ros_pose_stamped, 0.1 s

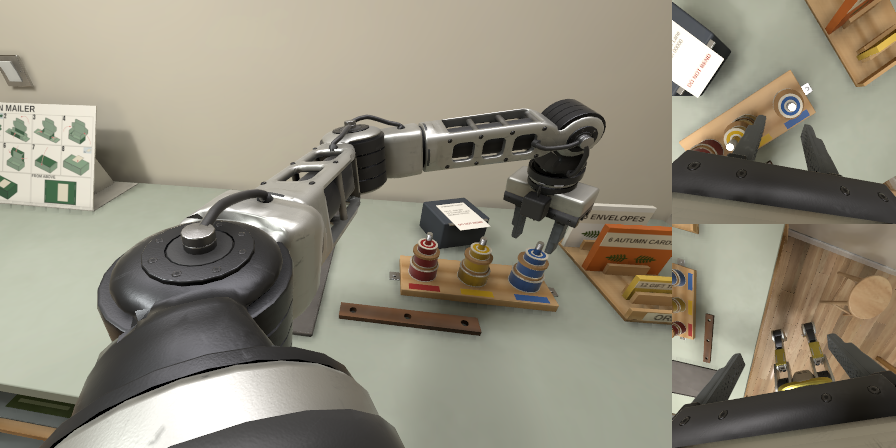R 398 14 380, 0 0 -100, 0 -100 0, 110. L 564 370 138, 24 7 -97, 25 -97 0, 48. Base. Head 69 33. Camera 73 83 454, 31 78 -54, 93 -36 0
right_pose: {position: {x: 0.3984, y: 0.0140, z: 0.3803}, orientation: {x: -1.000, y: 0.000, z: 0.000, w: 0.000}}
right_gripper: {position: 0.1100}
left_pose: {position: {x: 0.5641, y: 0.3701, z: 0.1382}, orientation: {x: -0.984, y: -0.127, z: -0.125, w: 0.017}}
left_gripper: {position: 0.0476}
base: {forward: 0.0000, left: 0.0000, turn_left: 0.000}
head: {pan: 1.198, tilt: 0.570}

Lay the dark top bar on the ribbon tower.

right_pose: {position: {x: 0.3981, y: 0.0145, z: 0.3805}, orientation: {x: -1.000, y: 0.000, z: 0.000, w: 0.000}}
left_pose: {position: {x: 0.5160, y: 0.3768, z: 0.1458}, orientation: {x: -0.989, y: -0.077, z: -0.124, w: 0.012}}
left_gripper: {position: 0.0456}
base: {forward: 0.0000, left: 0.0001, turn_left: 0.000}
